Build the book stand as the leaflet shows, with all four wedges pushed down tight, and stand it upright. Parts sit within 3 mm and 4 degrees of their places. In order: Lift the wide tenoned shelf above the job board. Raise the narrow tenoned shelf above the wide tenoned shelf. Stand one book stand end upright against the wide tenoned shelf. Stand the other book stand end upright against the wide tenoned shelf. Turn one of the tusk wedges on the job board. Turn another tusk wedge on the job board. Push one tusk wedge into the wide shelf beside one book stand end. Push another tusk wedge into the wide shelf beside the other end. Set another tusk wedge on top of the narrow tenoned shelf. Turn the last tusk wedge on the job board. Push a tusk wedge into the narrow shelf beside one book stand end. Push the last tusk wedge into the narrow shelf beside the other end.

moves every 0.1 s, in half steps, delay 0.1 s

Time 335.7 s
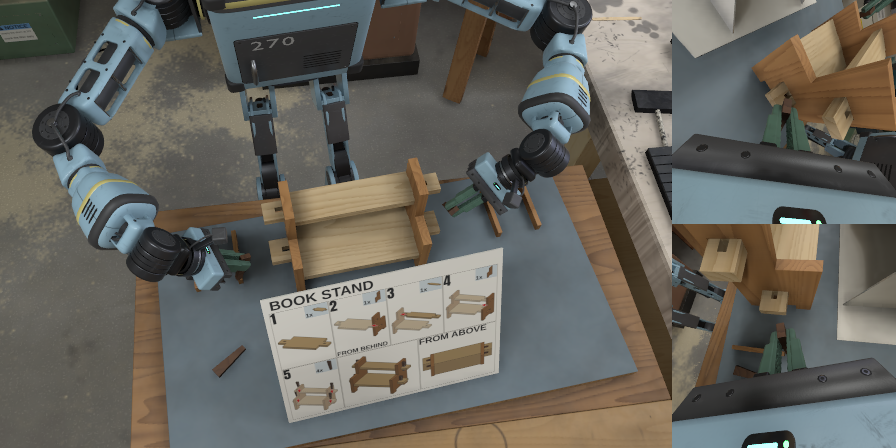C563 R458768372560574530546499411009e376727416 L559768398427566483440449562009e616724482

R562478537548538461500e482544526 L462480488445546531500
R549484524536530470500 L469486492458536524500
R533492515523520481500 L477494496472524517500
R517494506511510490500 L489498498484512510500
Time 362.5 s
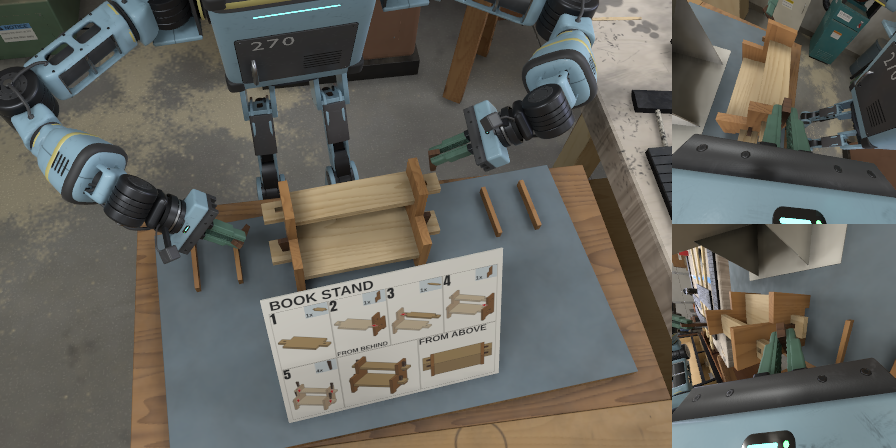C563 R457752376577563500444569454009e357717428 L547735406415552495484483597009e616716482

R529450538449444472500 L499524496506492515500
R533454539449444472500
R539468537452446473500
R542482534454450474500e530526478
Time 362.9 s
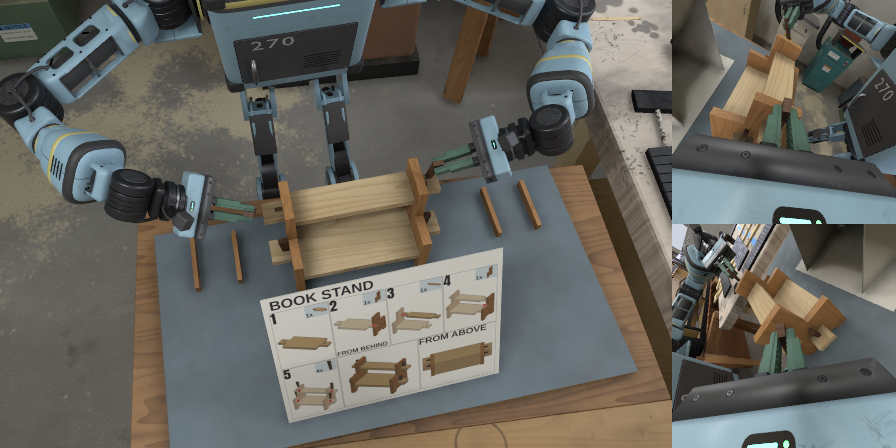C563 R463741384587548514485552416009e358721428 L548740405409539489479476595009e617721486

R535496526463462480500e527520481
R525502516476474486500
R512504509487486494500
hold
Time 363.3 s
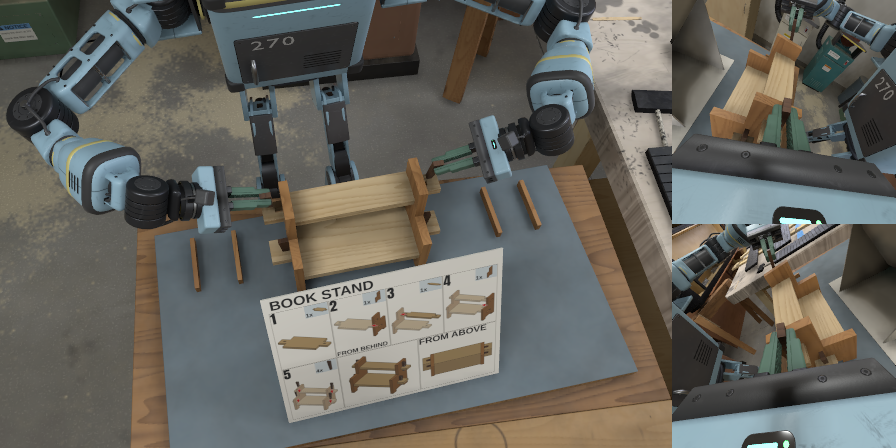C563 R470739389588539528519527405009e364726424 L548740405409540489479476595009e617720486

hold
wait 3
R500502500
hold
hold
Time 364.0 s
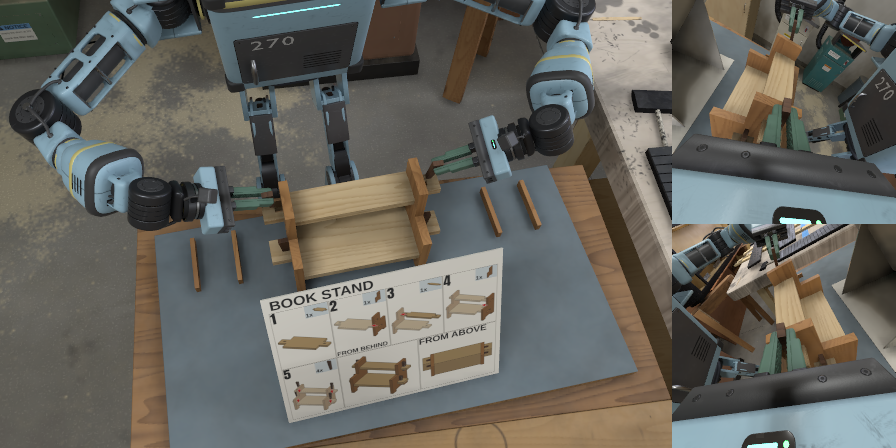C563 R471739390587539529520525405009e365727423 L548740405409540490479476595009e617720486

hold
R505506502 L493504498501500502500
R511510502 L488508496
R514514503500502500500 L486512497
R513512502501502502500 L488510496
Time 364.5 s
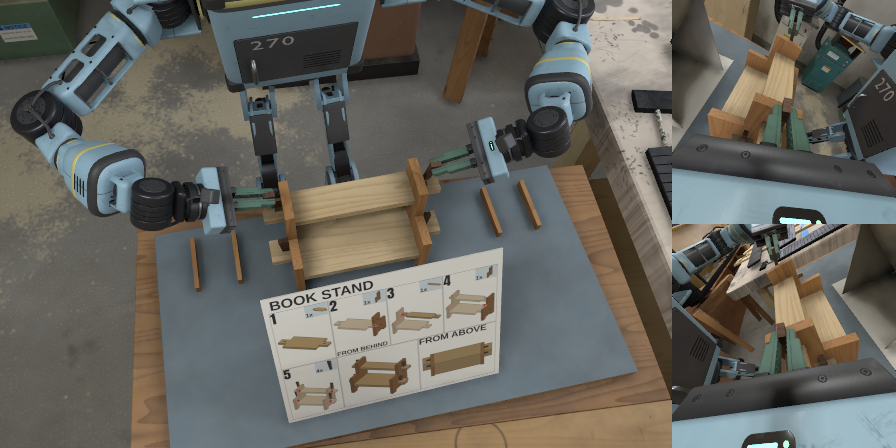C563 R472740390587539529521525405009e365727423 L547741405409539490479476595009e617721485

R509510501 L493508494
R505506496 L500508494
R502508493 L502508493
R502506493497500499500 L500506494
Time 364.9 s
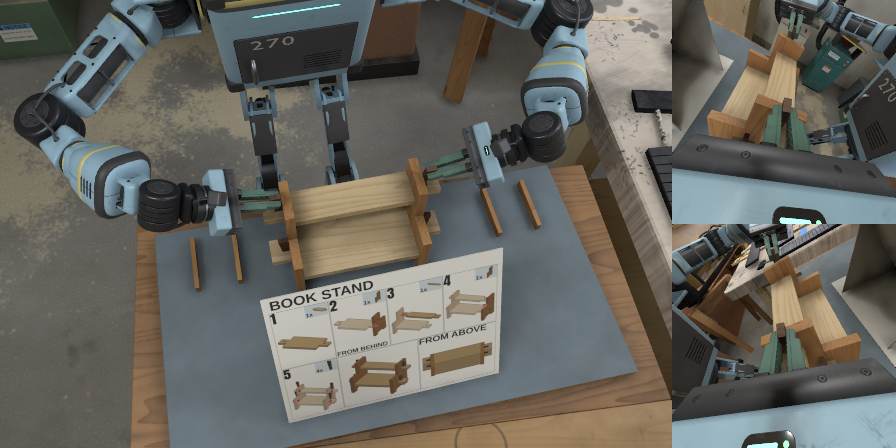C563 R474742390587540529519525405009e366728422 L545743404409539490479476595009e616722484

R500506500489500498500 L499504503489502498500
R497506510477500496500 L497506510477500496500
R497510514470502494500 L497508514472500493500
R497512516471500496500 L497510514472500493500
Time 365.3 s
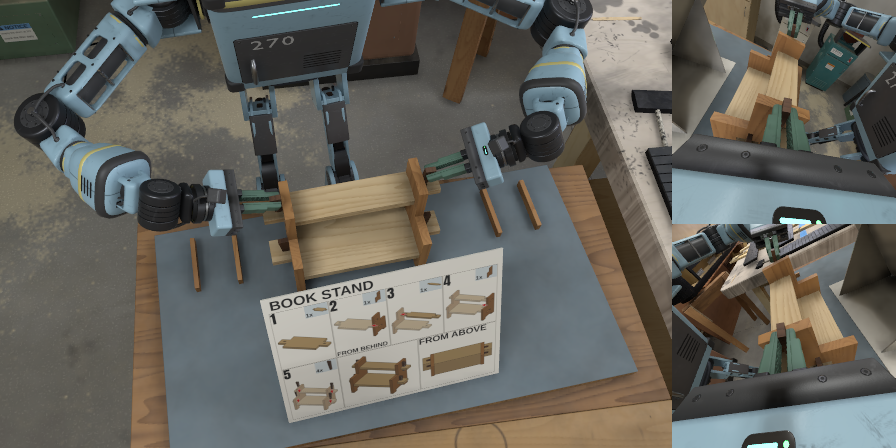C563 R474743390588540526520517404009e365729424 L545744404409540487479484596009e617723485

R499510509480500499500 L497508510482500496500
R499508504
hold
hold
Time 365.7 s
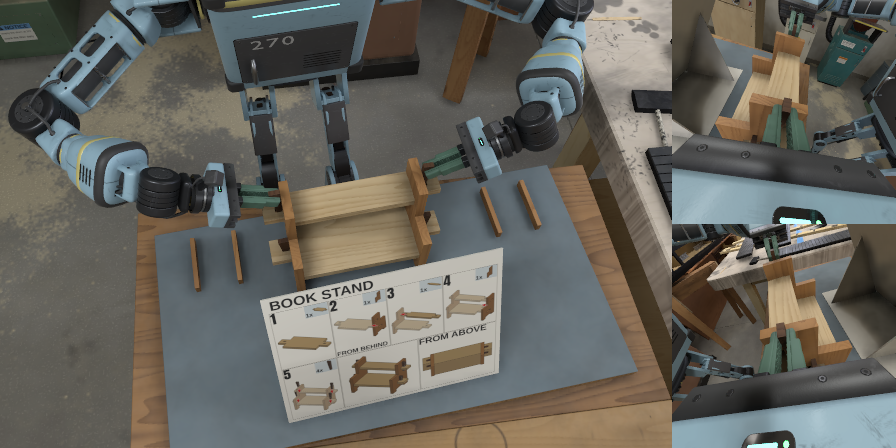C563 R473744392589541519520502402009e362730426 L545745406410540481478499598009e618723490

R501518502 L500516500
R501530502498498501500e501506502 L498528501499502498500
R503538501496498501500e501508502 L498536501
R503538501e501510502 L498536501499502498500
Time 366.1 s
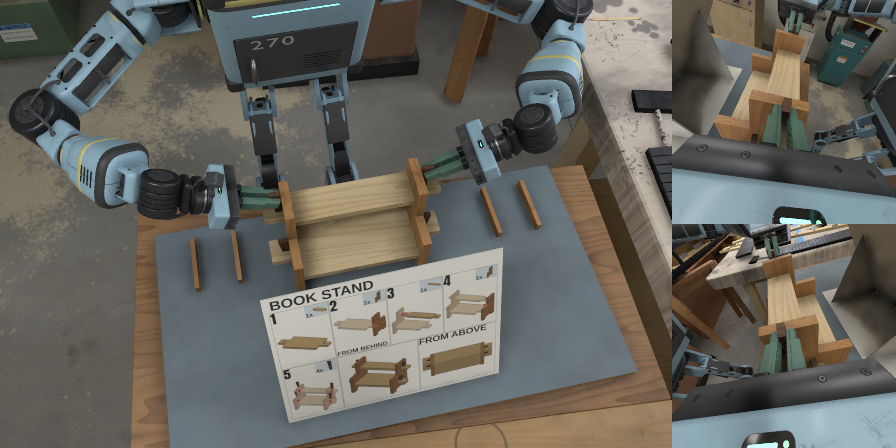C563 R473746392589541519520501402009e362730427 L545747406410540481479499598009e618724490

R503536501e501512502 L498532501
R500530500 L498526501499500498500
R500528500 L497524499e499500498
R500530500 L500530500
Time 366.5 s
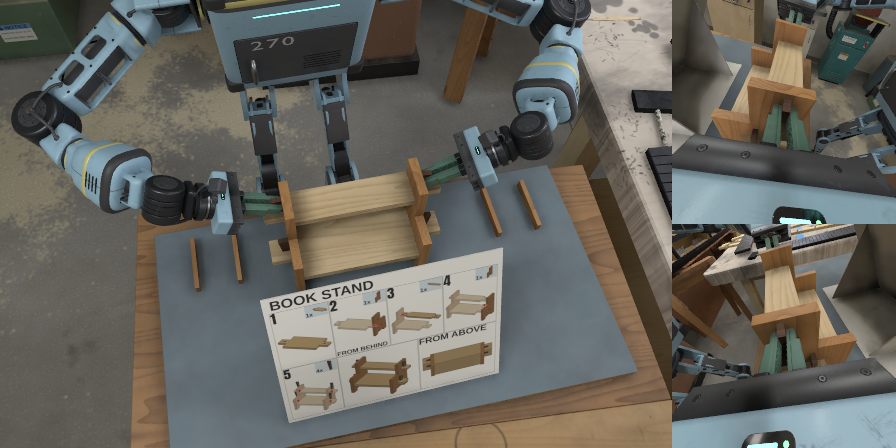C563 R474752393589541519521500402009e362732427 L544752406411540481479501598009e618726490

R500532500 L500530500
hold
hold
hold
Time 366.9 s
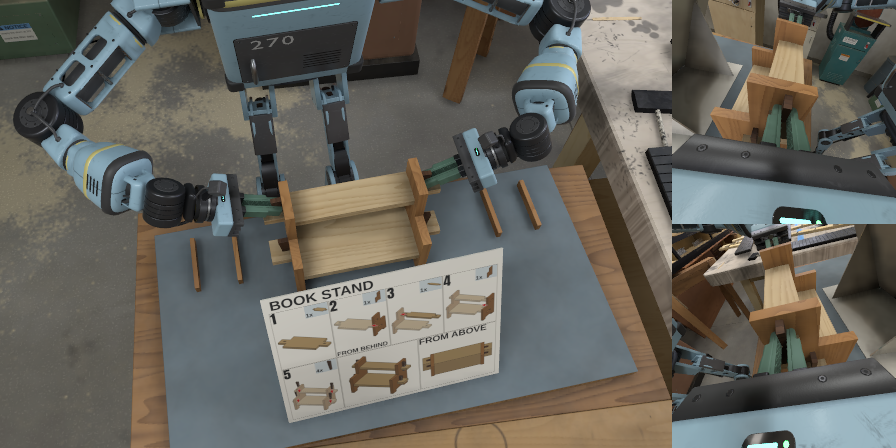C563 R474753393590540519521500402009e362733427 L544753406410539480479502598009e618726490

R500510500 L499510498
R500502500 L499502498
hold
R500500500499500503510 L500500500503500497510
R500500500501500502508 L500500500504500499508
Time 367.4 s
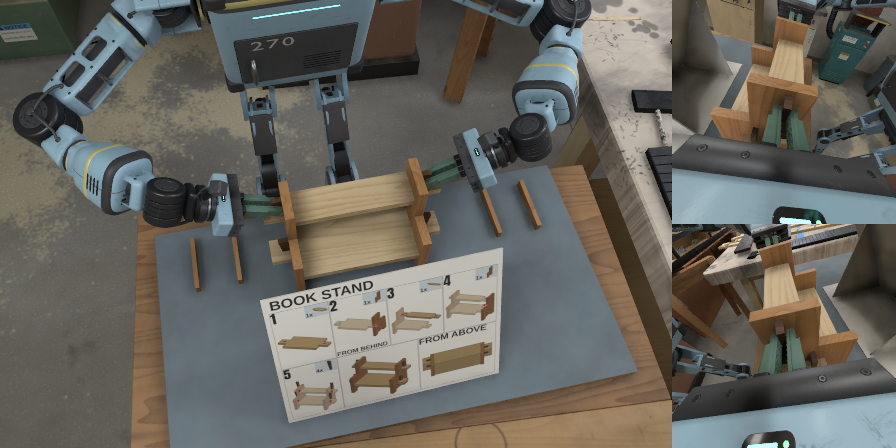C563 R474753393589541519521500402009e362733427 L544753406410540481479501598009e618726490

hold
hold
R497500499 L502500499
R489496498 L511496502
